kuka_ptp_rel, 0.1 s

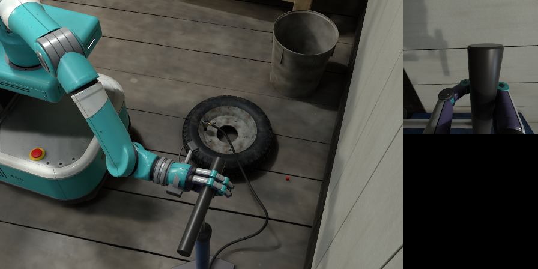R joints 33 70 63 -29 -59 47, 706 -279 608, 100 -1 -2, 2 1 100, 0, tips 0 5 117, 10 8 123, -10 8 123. Torso joints 181. Camera 807 -729 1482, -18 54 -82, 95 32 0

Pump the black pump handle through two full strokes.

PTP_REL {A1 0.01, A2 0.10, A3 -0.06, A4 0.04, A5 -0.05, A6 -0.03}
GRIP(0.2)
